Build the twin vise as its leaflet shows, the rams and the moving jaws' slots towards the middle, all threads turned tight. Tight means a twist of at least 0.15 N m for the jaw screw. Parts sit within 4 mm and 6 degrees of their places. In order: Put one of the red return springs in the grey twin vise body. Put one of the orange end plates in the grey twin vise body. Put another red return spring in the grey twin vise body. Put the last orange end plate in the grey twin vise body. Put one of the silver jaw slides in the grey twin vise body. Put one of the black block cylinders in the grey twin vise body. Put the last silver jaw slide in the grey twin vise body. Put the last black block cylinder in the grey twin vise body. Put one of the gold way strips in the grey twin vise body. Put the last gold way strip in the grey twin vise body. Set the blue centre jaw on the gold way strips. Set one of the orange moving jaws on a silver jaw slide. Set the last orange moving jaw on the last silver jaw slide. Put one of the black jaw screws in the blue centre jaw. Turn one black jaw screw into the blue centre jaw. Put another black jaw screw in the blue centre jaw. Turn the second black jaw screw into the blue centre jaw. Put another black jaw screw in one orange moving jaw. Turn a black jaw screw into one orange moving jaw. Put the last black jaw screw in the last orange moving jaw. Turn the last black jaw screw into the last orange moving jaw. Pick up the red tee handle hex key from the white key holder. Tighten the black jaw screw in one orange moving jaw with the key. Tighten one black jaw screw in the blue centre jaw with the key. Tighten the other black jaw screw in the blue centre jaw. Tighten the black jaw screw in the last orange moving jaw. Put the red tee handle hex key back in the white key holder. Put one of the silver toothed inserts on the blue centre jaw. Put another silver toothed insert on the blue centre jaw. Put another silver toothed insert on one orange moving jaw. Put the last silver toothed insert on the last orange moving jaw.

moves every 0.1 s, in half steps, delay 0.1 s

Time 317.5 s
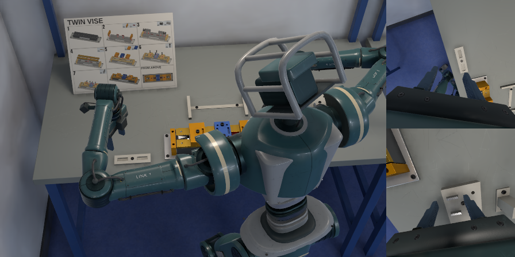C549 R584843576500600500493500600051e657774561 L428814507500600500542500591061e427774435

hold
hold
R501502502
R499506504
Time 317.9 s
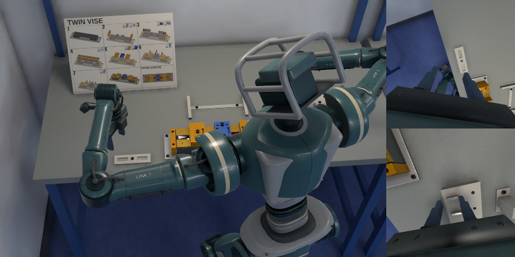C549 R584843576500600500493500600039e657774561 L428814507500600500542500591061e427774435

R500512506
R499516504502500501500
R501516502
R500512500500500500500
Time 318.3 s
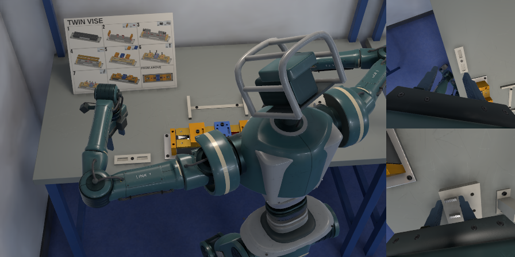C549 R584846577499600501493499600039e656775562 L428814507500600500542500591061e427774435

R500510500
hold
hold
R500500500500500500480
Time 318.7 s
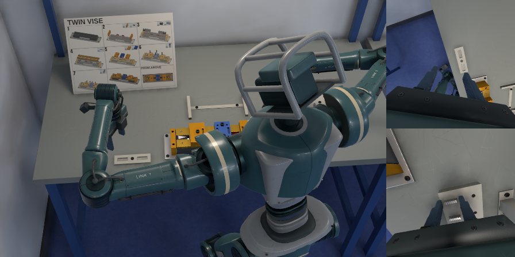C549 R584847577500600501493499600039e656775562 L428814507500600500542500591061e427774435

hold
hold
hold
hold
R500482500
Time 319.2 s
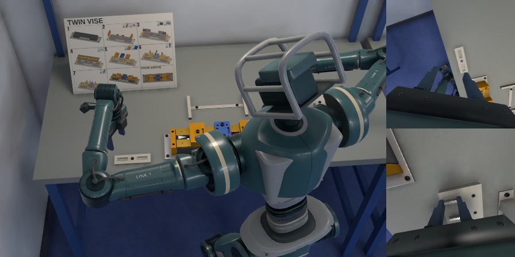C549 R584847577500600501493499600029e656775562 L428814507500600500542500591061e427774435

R498456501
R488428495
R471410485e484466511
R447412473e459454526
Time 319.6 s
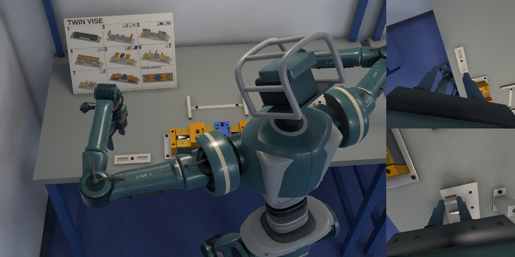C549 R582836576499600501493499600029e655771562 L428814507500600500542500591061e427774435

R425428460
R410450452
R403468448
R398482445
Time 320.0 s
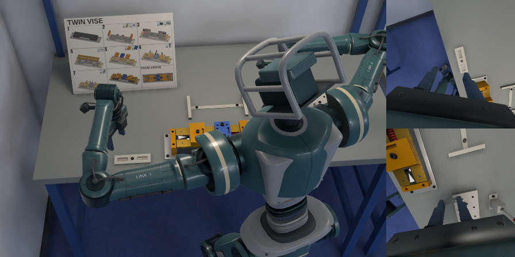C549 R565821567500600501493499600029e638762572 L428814507500600500542500591061e427774435

R396492443e382474532
R396496443
R398498445
R398502445
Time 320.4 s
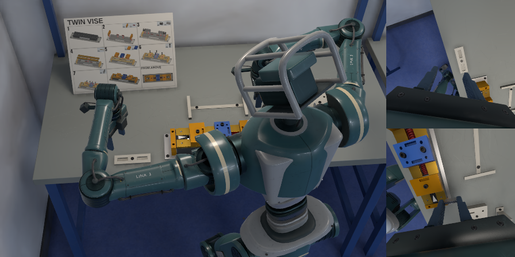C549 R543820555501600500493500600029e611758577 L428814507500600500542500591061e427774435

R396504443
R400512444e386494483
R405526447e392504477
R427538462
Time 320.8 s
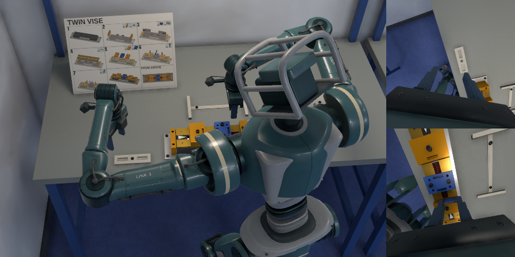C549 R521822542501600500493500600029e585757574 L428814507500600500542500591061e427774435

R457548479
R481540493
R496522499
R500508500
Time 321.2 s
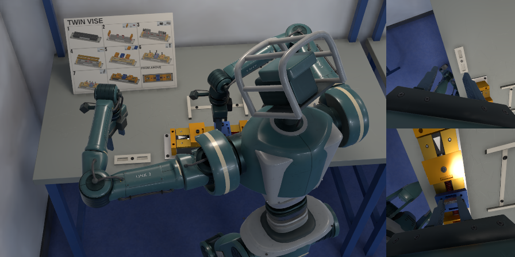C549 R513830538500600500493500600029e578762572 L428814508500600500542500591061e427774435

hold
hold
hold
R501500502
R501502504500502500500
